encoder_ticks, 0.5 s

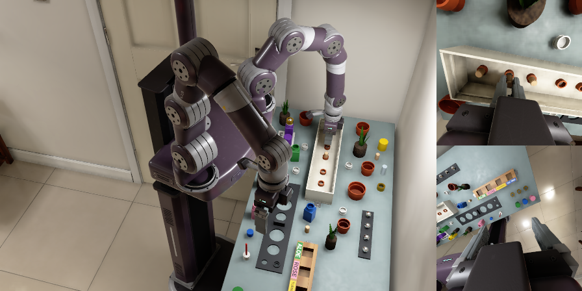R joints 13 -2 6 124 0 52 -13, 329 -249 1229, 0 0 -100, 0 -100 0, 94. L joints 53 40 58 74 0 8 -38, 258 451 853, 0 0 -100, 25 -97 0, 15. Torso joints 853. Base. Camera 622 -917 2210, -39 59 -71, 86 51 -5
2197,2024,2119,3457,2049,2641,1899,94,2651,2504,2711,2885,2046,2136,1615,15,853,0,0,2048

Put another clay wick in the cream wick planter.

2196,2024,2119,3457,2048,2641,1899,94,2652,2516,2712,2877,2050,2129,1610,12,853,0,0,2048
